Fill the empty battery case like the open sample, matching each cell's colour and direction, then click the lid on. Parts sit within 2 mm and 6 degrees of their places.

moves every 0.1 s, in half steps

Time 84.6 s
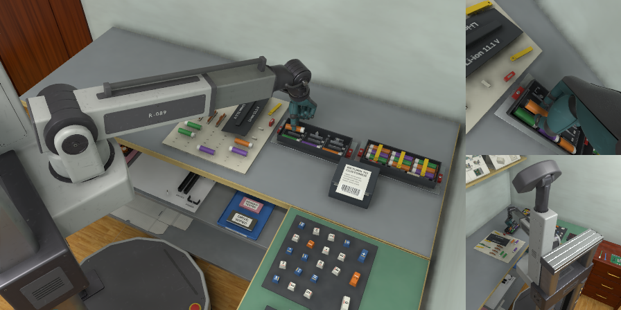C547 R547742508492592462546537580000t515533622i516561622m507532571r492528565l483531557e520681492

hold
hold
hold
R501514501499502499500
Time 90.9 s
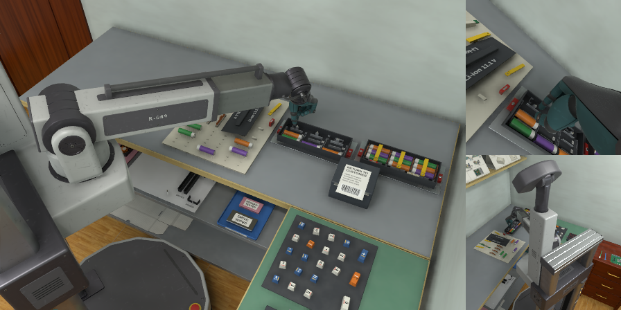C547 R547736511495599488546513588000t515537622i516558622m506536586r491532578l482532570e518679480

R475500518500486497500t500492500i499508501
R456500530501474496500t500490500i499510501
R438498544503464494500t500489500i499510501
R419496553504454493500t500489500i499510500
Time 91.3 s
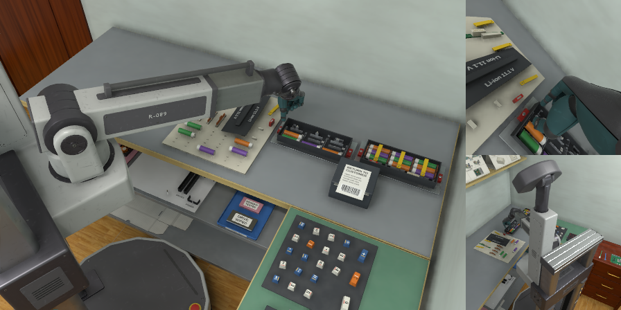C547 R537736518501599488527511596013t515525622i515570623m506536587r491532579l482532570e512679484

R401496558505446491500i500507500
R388496558507440493500
R385496552507438495500
R382496544504438498500
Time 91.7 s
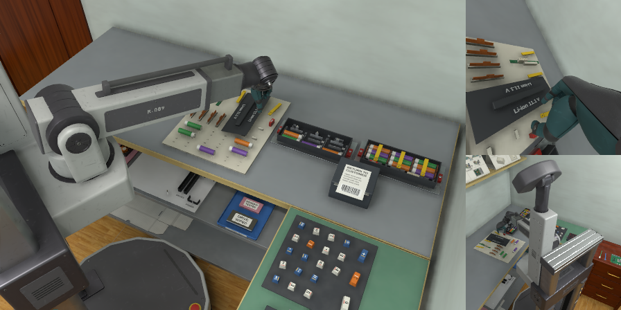C547 R513735530511599495484507599021t515520622i515576623m506536587r491532579l482532570e497679491

R378498535501438501500
R379498523496438504500
R383498512492436506500
R392498499488436508500
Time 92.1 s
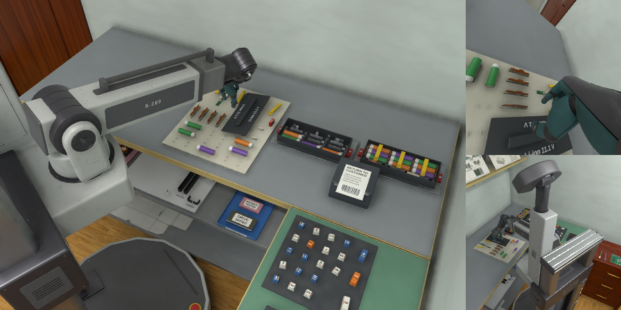C547 R488735534512599496443510581021t515520622i515576623m506536587r491532579l482532570e484678499

R399500489483436506500
R410500483483436504500
R420500478483436501500
R429500474483438501500
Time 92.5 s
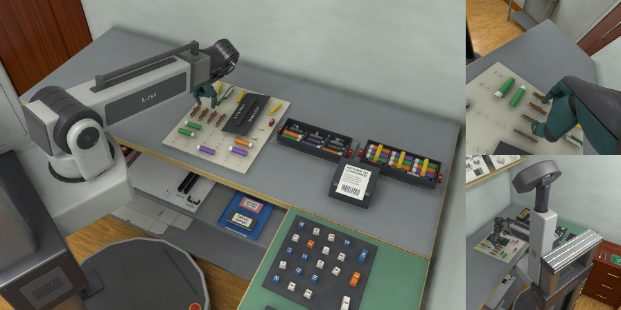C547 R469735530515598490413518545021t515520622i515576623m506536587r491532579l482532570e473677507

R439500472483438498500
R451500471483438495500
R460500472484438494500
R469500477484438494500
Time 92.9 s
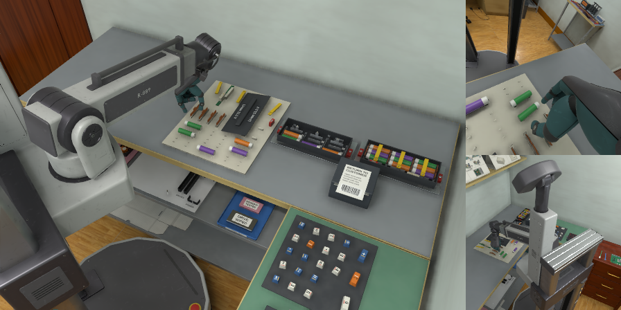C547 R459735525525596488403525500021t515519622i515576623m506536587r491532579l482532570e462677513

R474504481484438494500
R481508485483438495500
R485514489481438497500
R490518493477440498500
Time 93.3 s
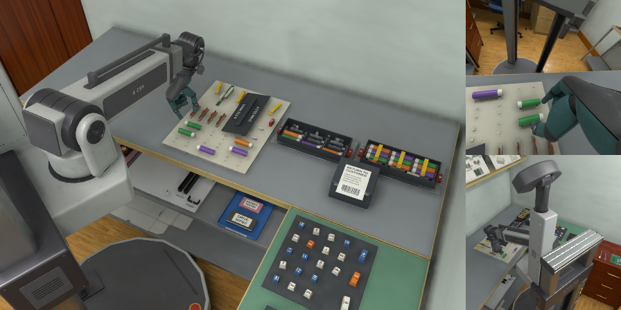C547 R455737522534594489415526455021t515519622i515576623m506536587r491532579l482532570e451679520

R494522497474440498500
R502524504473444497500
R508524510474446496500
R511522515478452494500
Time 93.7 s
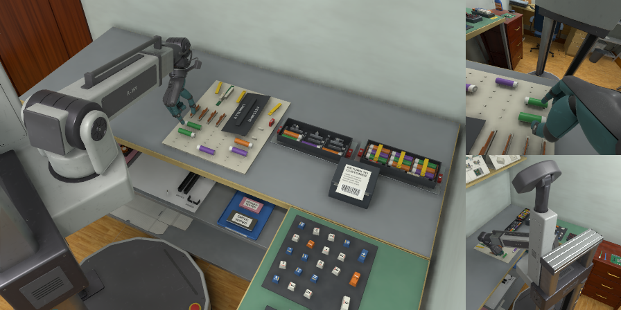C547 R455741523540591487438517424021t515519622i515576623m506536587r491532579l482532570e441687530

R512518516484460494500
R511514515488472495500
R509508511493482496500
R506504505497490497500
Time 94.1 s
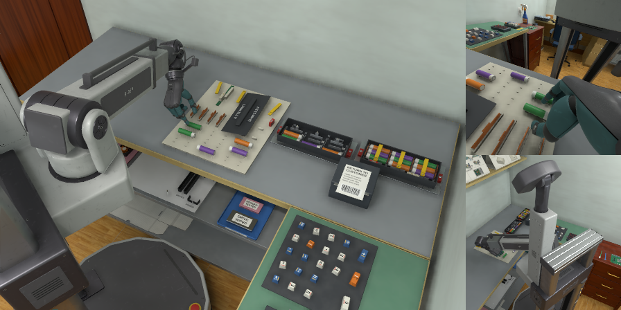C547 R457744526547588488457511410021t515519622i515576623m506536587r491532579l482532570e436693535

hold
hold
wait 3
R504498498
hold
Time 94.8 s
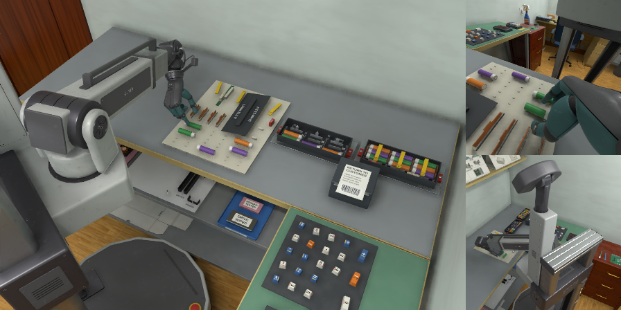C547 R457744526547587489459511410021t515519622i515576623m506536587r491532579l482532570e435693535

hold
hold
R504508493t500505500i499496500
R505516488t500507500i499495500
R506522487499500501500i500494500
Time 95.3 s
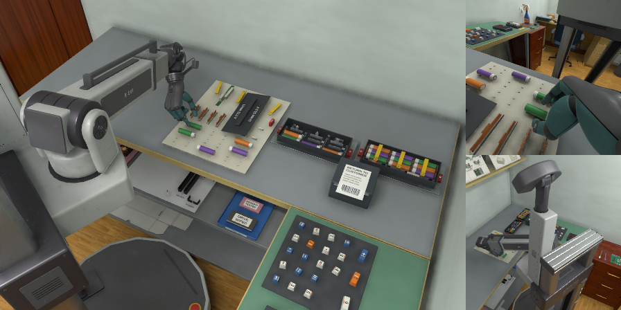C547 R458746524547587489459511410014t515524622i515572623m506536587r491532579l482532570e435694534

R505526488t500505500i501492500
R504524493t500504500i501492499
R503518497t500504500i501494499
R501510499t500505500
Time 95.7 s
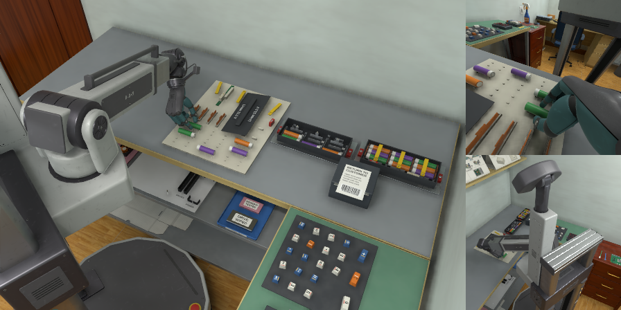C547 R458751523547588488459510409005t515529622i516563622m506536587r491532579l482532570e436698533

Rt500505500i500501500
Rt500505500i499502501
R503500500t500500499
Rt500500499
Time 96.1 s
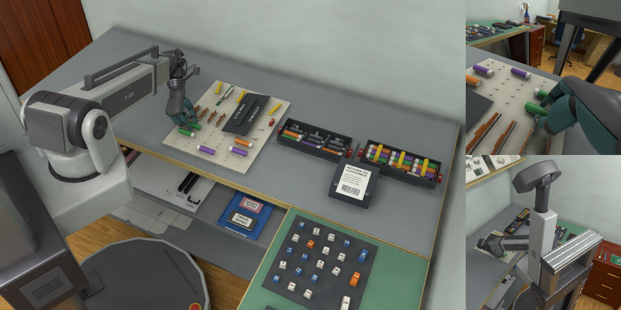C547 R458751523547588488459510410004t515532622i515565623m506536587r491532579l482532570e436698533

Ri500497500
Ri501496499
Ri501495499
Ri500501500
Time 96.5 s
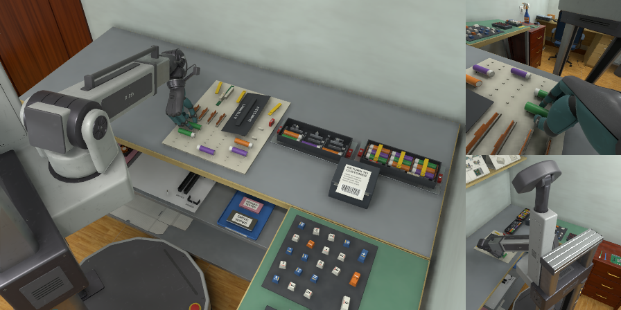C547 R458751523547588488459510410003t515531622i516562622m506536587r491532579l482532570e436698533

Rt500506499i500497500m500500499r500499498l500500499
Rt501511496i501492498m500498496r500499496l501499496
Rt502513495i502487497l502499496
Rt501511496m500498496r500499496l502500496
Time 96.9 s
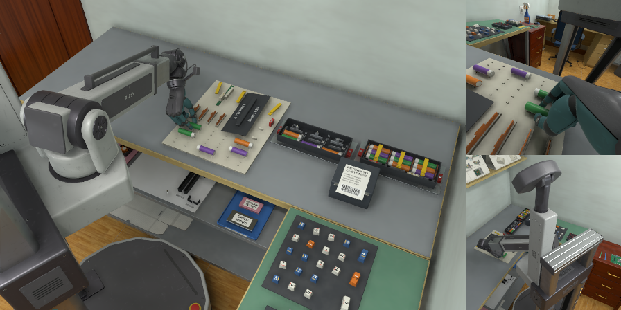C547 R458751523547588488459510410000t515534621i516562622m506534583r492531575l483531567e436698533

R503496500m500498496r500499496l502500496
R503488500m500498496r500499496l501499496
R501474499m501499496r500499496l501499496
R500464497503504500500m501499496r500499496l500499496
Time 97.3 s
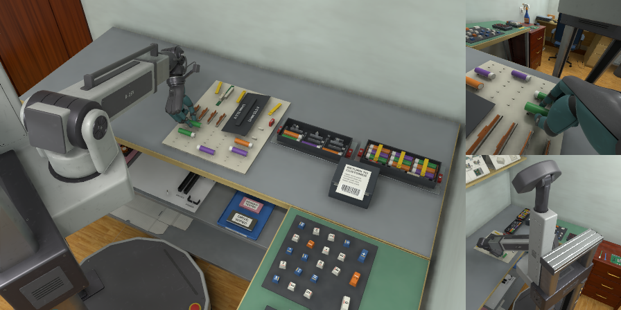C547 R458747523547588489458510410000t515534621i516562622m507533578r492529571l484531561e436696533

R500460494511518502500m500499496r500499496
R500464492523532505500m500499496r500499496l500500497
R504464493530542503500m500499496r500499496
R510462495535548500500
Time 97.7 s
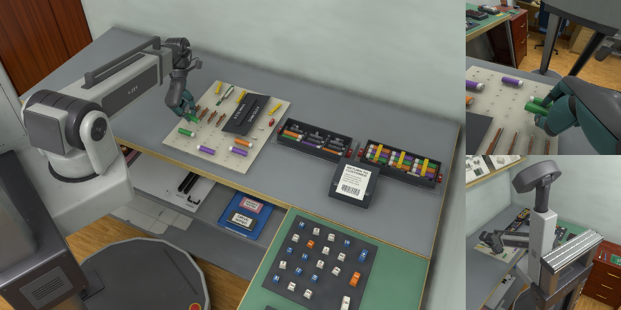C547 R458741522543590492441521422000t515534621i516562622m507531574r492528567l483530558e441686527

R518462501538552497500m500500497r500500497
R528464502536552493500
R540466501534554490500
R548468501531556487500m500501498r500501498
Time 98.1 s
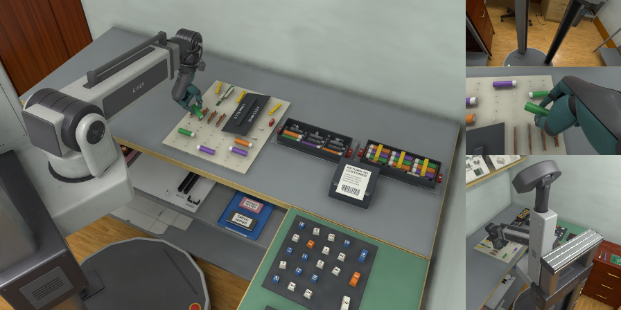C547 R464732522547588499418543463000t515534621i516562622m507532571r492528565l483530557e449674516

R554474498524558492500
R556480495517560496500
R557490497513562504500
R554496500510562509500
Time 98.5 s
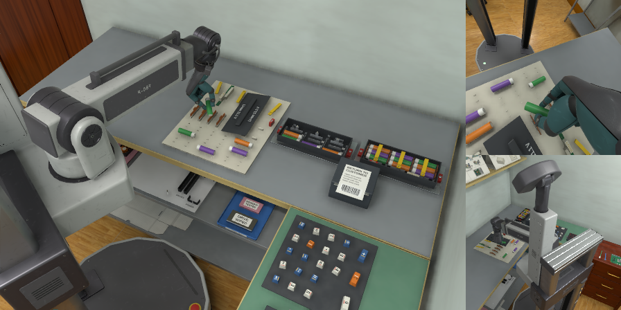C547 R475729522544589489411545508000t515534621i516562622m507532570r492529565l483530557e461670510

R557498503510562512500
R561498504512560511500
R568500505513560509500
R575500506513562509500
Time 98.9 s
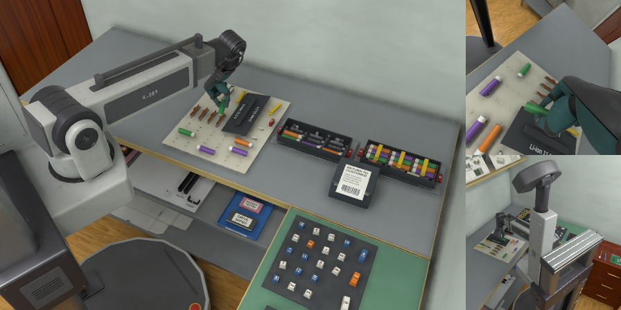C547 R488728522529593480421535550000t515534621i516562622m507532570r492529565l483530557e478670505

R584500506513562506500
R592500503514562505500
R600500497517562502500
R607500492516562501500
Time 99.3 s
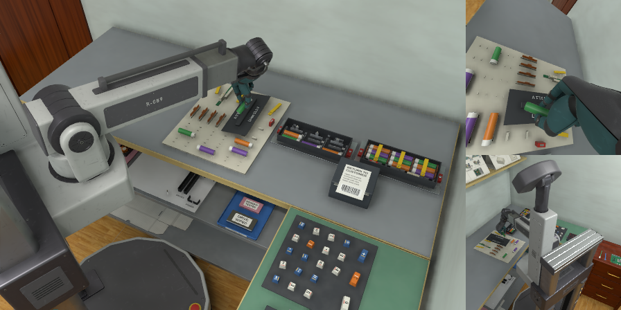C547 R504728523517596479447527580000t515534621i516562622m507532570r492529565l483530557e494671498

R615504483511562502500
R622508473507562504500
R620516461498560509500
R617524452491558516500
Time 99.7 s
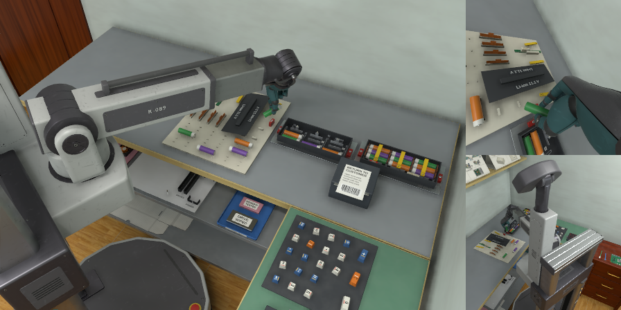C547 R531731516500598478491522597000t515534621i516562622m507532570r492529565l483530557e513673489

R609530448487556523500
R601532449486554528500
R597534450489554530500
R591532453491552530500
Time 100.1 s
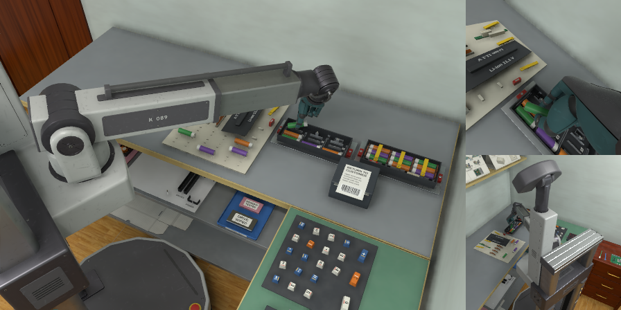C547 R551737505470592477524531592000t515534621i516562622m507532570r492529565l483530557e537679482

R579528461496544526500
R565522470497536521500
R546516479499526516500
R532510486499518510500
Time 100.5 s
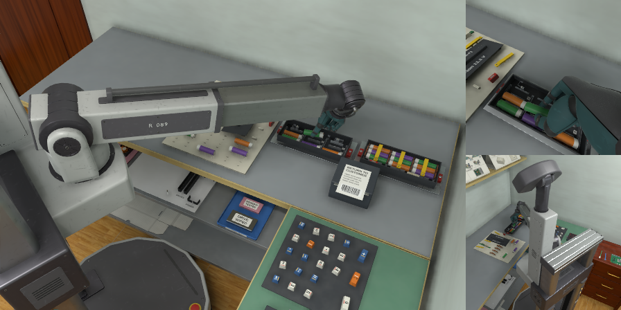C547 R563742499451586485541537583000t515534621i516562622m507532570r492529565l483530557e554685475

R517506494
R506502497500502500500
hold
hold
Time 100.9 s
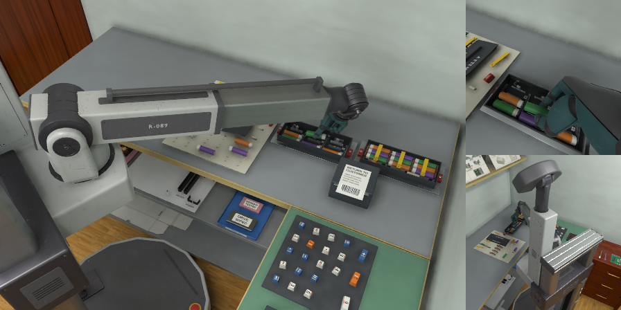C547 R564742499450586486542538582000t515534621i516562622m507532570r492529565l483530557e557687474

Rt502510497r500500498
hold
R500498503
hold
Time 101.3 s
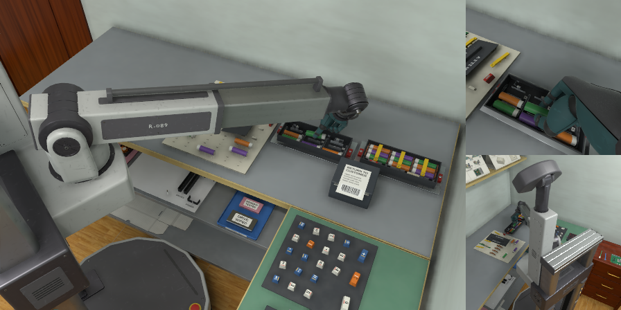C547 R564742499450586486542538582000t515533621i516561622m507532570r492529564l483530557e557686474

R499500501
hold
hold
hold
R499512501499504501500
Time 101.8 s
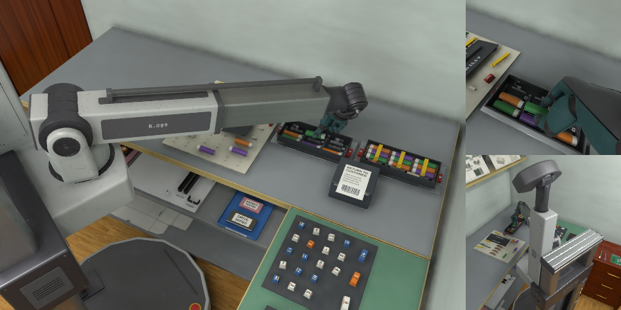C547 R564742499450586486542538582000t515533621i516561622m507532570r492529564l483530557e556686474

R499526501497506500500
R499530501
R499526501499502499500
R497516500
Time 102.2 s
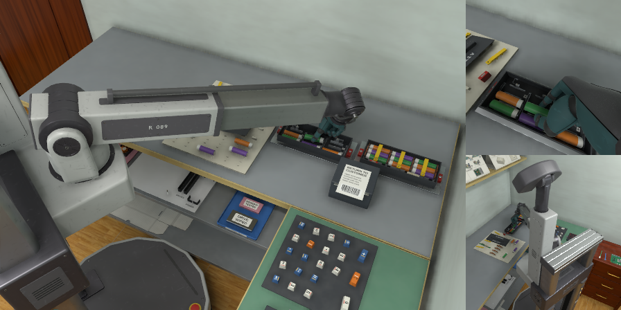C547 R563747499450586487545539581000t515533621i516561622m507532570r492529564l483530557e555691475

R496506502
R497500503
R497500503501500501500
R499500501505500510500
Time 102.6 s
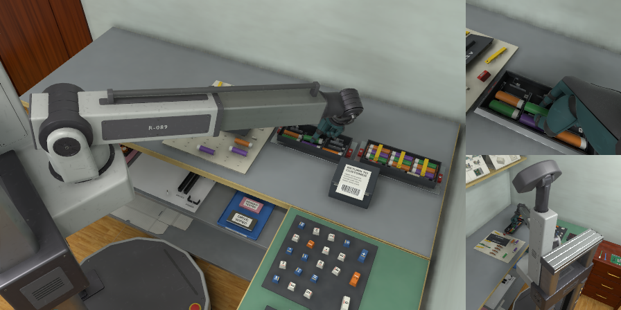C547 R563748500450586487545539581000t515533621i516561622m507532570r492529564l483530557e555692475

R501502499509500517500
R501502499508500512500
R501502499503500506500
hold
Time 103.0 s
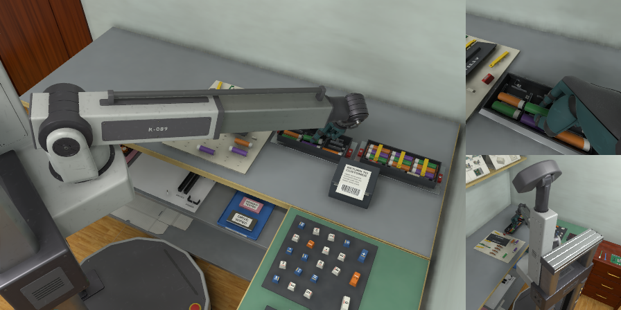C547 R563748500443582491542538582000t515533621i516561622m507532570r492529564l483530557e559694473

hold
Rt502508497i501492498
Rt500503499i500497499r500500499
Rt500499500i500501500r500500501
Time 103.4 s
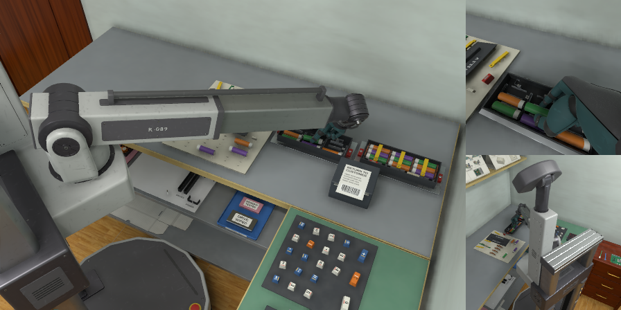C547 R563748500443582491542539582000t515533621i516562622m507532570r492529564l483530557e559694473

Rr499500500
R500500500t500499500i500501500r500500499
R500496500t500503499i500502500m499504516r499503512l499502513
R500490500t501509498i501496499m499503514r499502509l500501511
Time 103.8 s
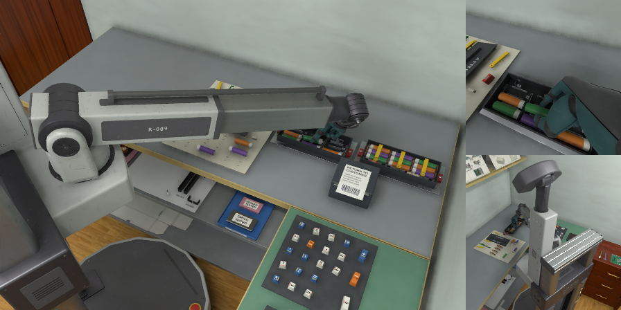C547 R563748500443582491542539582000t515533621i516564622m507534578r492530572l483531564e559694473

R506480500498496493500t501512496i501490498m500501505r499501502l500501504
R513472498499490486500m500499496r500499496l501500496
R522474496500486476500t499491503i498510502m500501505r500501504l500501505
R528482496499484472500t499488504i499510502
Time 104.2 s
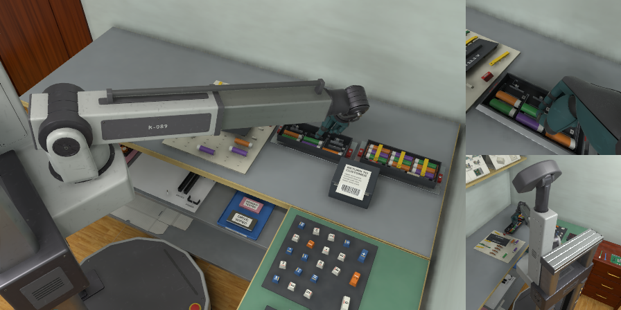C547 R566743499455588486540534585000t515537620i516562622m506535583r492531575l482531567e558688473

R525488499499486475500i499507501r500501504
R518492501501490482500m500501502r500500501l500501502
R510498501501494490500
hold
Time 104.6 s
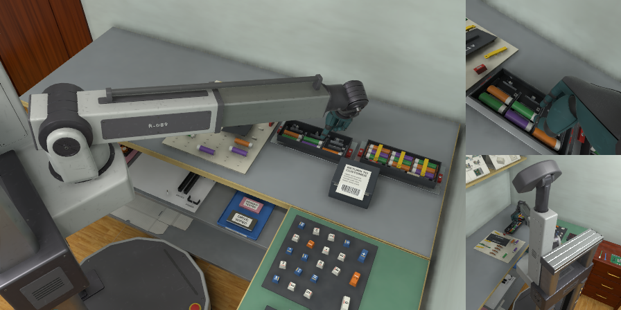C547 R570742499466593484538530588005t515531622i515565622m506536587r492531578l482532570e556685474

hold
R500500500
Rt500503500i500504501
R490504505t500506500i500500501
R481510509t500506500i500496500
R472516515t500505500
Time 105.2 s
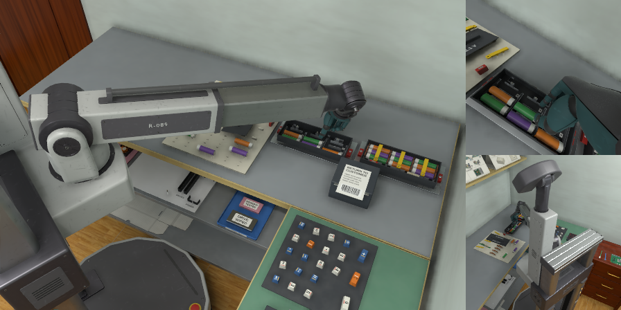C547 R568743500466593484538530588001t515535622i515565623m506536587r492531578l482532570e554686475

R468520517i501495499
R478522512t500501500i501495499
R492522506
R500520500i500499500
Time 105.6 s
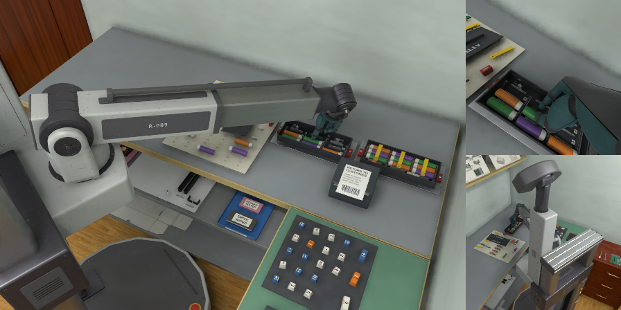C547 R564747502466593484538530588000t515536622i516559622m506536587r492531578l482532570e550689477

R501522499t500506498i499504501
Rt501510496i500501500m500499498r500499497l501500499
R501512501m500499497l501500498
R503500503m500499496r500499496l501500498
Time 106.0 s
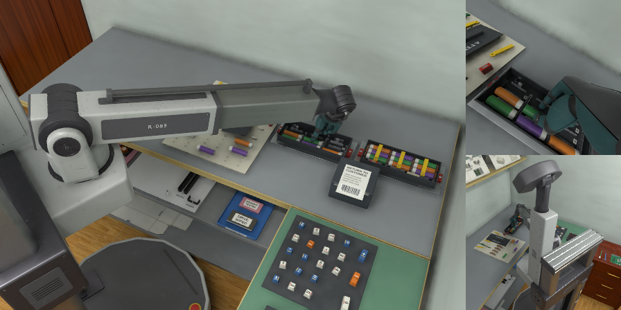C547 R563748502466592483538530588000t516534622i516560622m506535585r492531577l482532569e550690477

R502484504503500497500l501500498
R500460500511504494500
R498444496519506491500
R500448494521506489500t499500501i499503501m500499497r500500497l501500498
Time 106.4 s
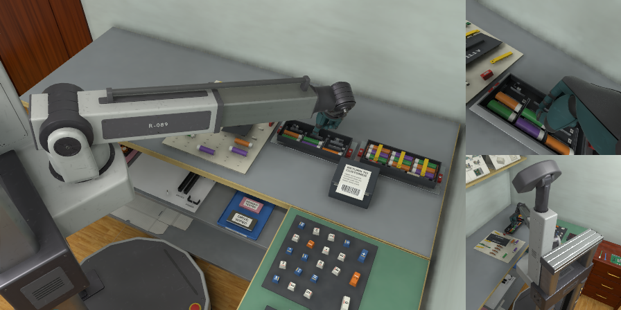C547 R563741502469595490541522588000t517543619i516560622m506535583r492530575l483532567e547685473

R500462497517504491500t498494502i498508501m500501504r500501503l500501504
R500480497510502495500i499504501
R500494500t499497501i500498499
hold
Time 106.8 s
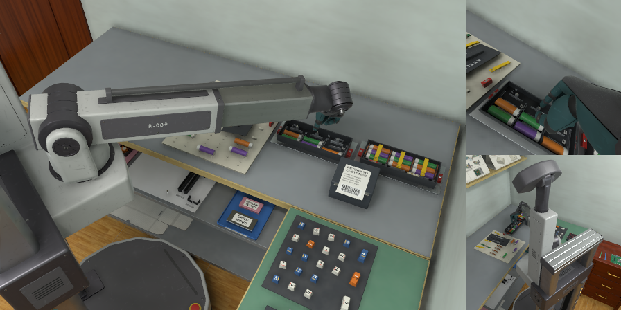C547 R563736502473596498543513589000t515538621i515564622m506536586r492531578l482532570e544682470

Ri500498500l500500501
Ri500497500
hold
Rt500504499i500501500m500500499r500500499l501500500
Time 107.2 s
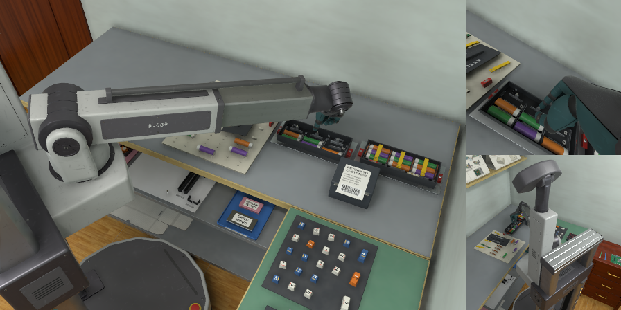C547 R563736502473596498543513589000t515538622i516560622m506536587r492531578l482532570e544682470

R501500501501502499500i500501500r500499498l501500499
R503498508501508499500t500497500i499506501
R504498517500516500500t500485501i499511501m500500501r499500500l500500501
R504496525499528499500t500480501i499514501
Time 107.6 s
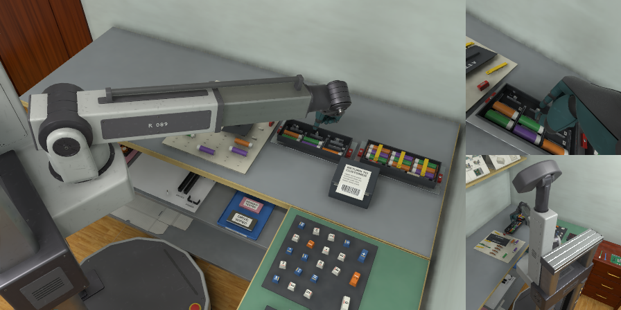C547 R564736504474596500548513587001t515535622i515566623m506536586r492531577l482532570e543682471

R506494532500540497500
R506494538498550496500
R506496535498558496500
R501498528497562494500
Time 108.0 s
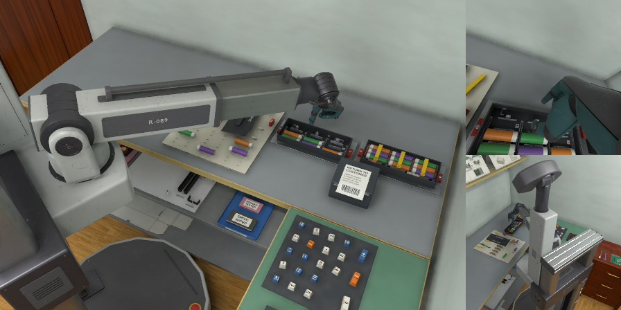C547 R565735510476597507571512569021t515520622i515576623m506536587r491531578l482532570e535680478

R497500519497564494500
R492500512497564494500
R487500502496564496500
R481500494494564497500
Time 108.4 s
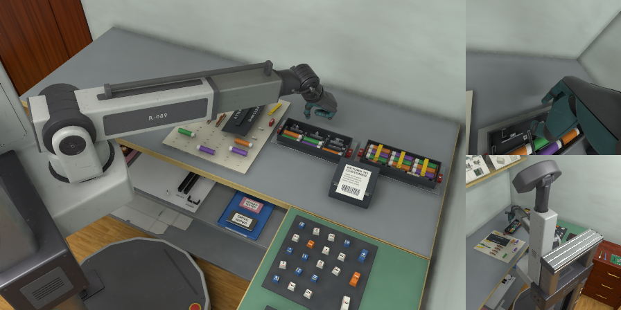C547 R564734514485598515595510530022t515519622i515576623m506536587r491531578l482532570e523680486

R472502486493564496500
R464502480493564496500
R456502474493564499500
R449502470493564499500
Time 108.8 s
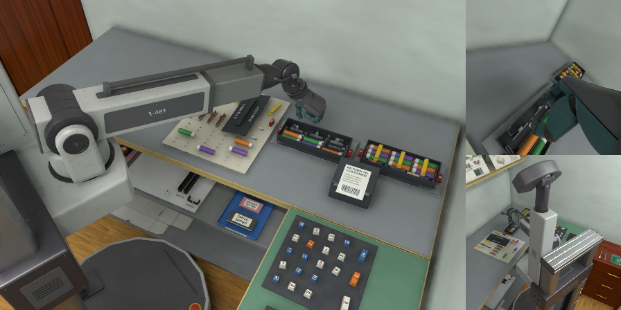C547 R557734510495598517597509478022t515519622i515576623m506536587r491531578l482532570e510680492

R438502467492566500500
R429500465493566502500
R422500464493564502500
R411500464492564503500
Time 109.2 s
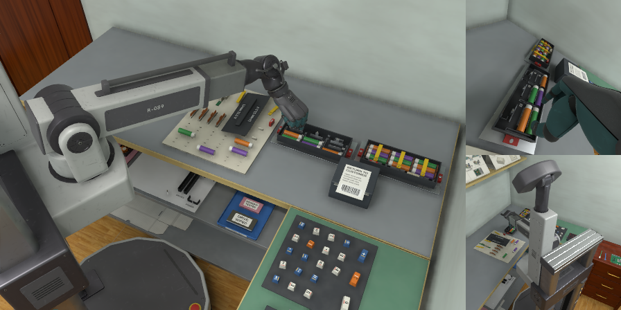C547 R545734504502599515580507441022t515519622i515576623m506536587r491531578l482532570e498680497

R404502466493564505500
R397502468493564505500
R388502471493566507500
R380500477493566507500
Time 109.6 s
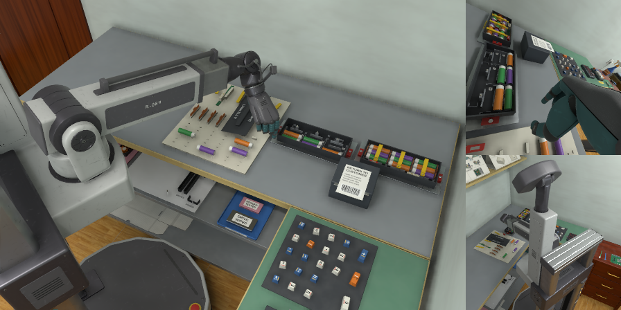C547 R521735497506599509540506408022t515519622i515576623m506536587r491531578l482532570e485680500

R379500481495564509500
R375504486495564509500
R377508493496562510500
R377516501496560510500
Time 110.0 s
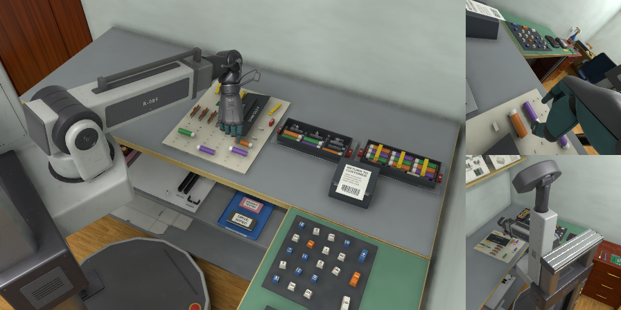C547 R496736494506600504495504400022t515519622i515576623m506536587r491531578l482532570e473680502

R387524505499556510500
R401528507499548510500
R422528508499536510500
R447522508499526507500
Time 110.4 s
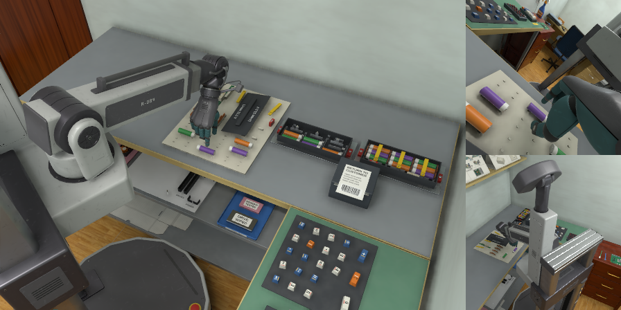C547 R475741495503600502461503408022t515519622i515576623m506536587r491531578l482532570e465685503

R468516506500518506500
hold
R497502500
hold
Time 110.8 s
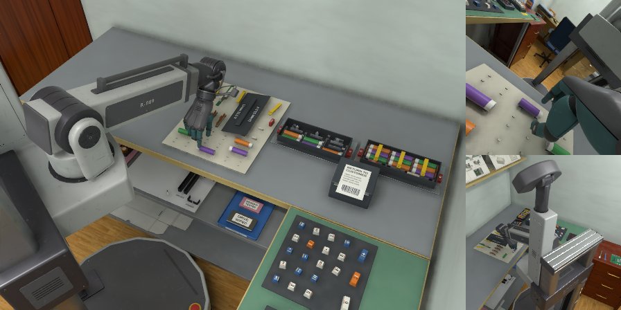C547 R470743496502600502454502411022t515519622i515576623m506536587r491531578l482532570e464686503

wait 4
R504500498
hold
hold
hold
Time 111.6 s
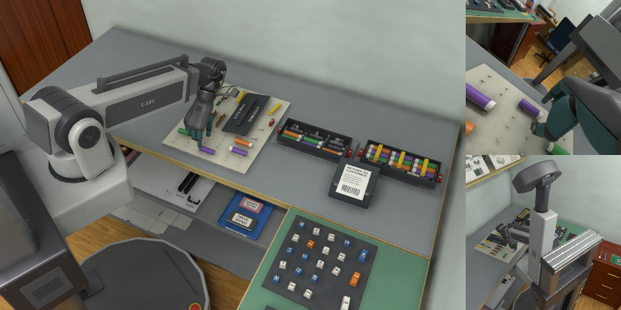C547 R471743496501600502454502411022t515519622i515576623m506536587r491531578l482532570e464686503

R504510496t500504500i500494500
R505518488497500500500t500506500i500491500
R508526485t500506500i501491500
R508530485t500505499i501492499
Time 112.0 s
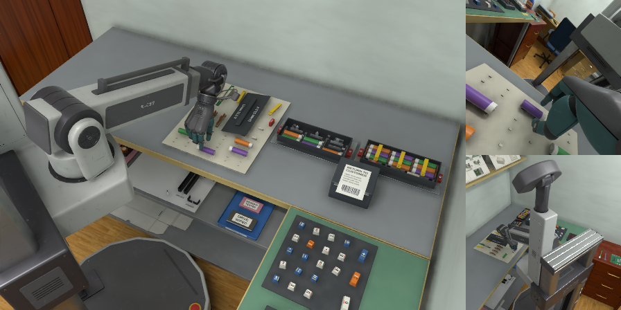C547 R471745494501600501454501411014t515523622i515569623m506536587r491531578l482532570e465689502

R505528491t500505499i501494499
R504522496t500504500i500497500
Rt500503500i500501500
Rt500503501i499506501
